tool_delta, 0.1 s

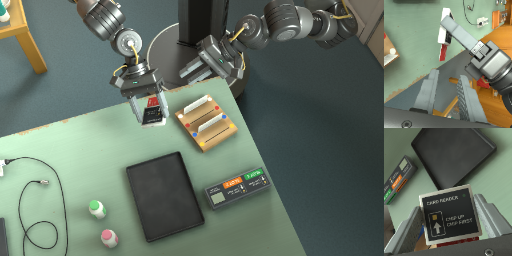R -105 980 567, 29 73 -61, -91 41 6, 69. L -8 915 651, -78 57 -23, -61 -77 16, 26. Camera 1105, 0 88 47, 100 0 0

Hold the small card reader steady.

R500491487515504509490 L501500530500501500500
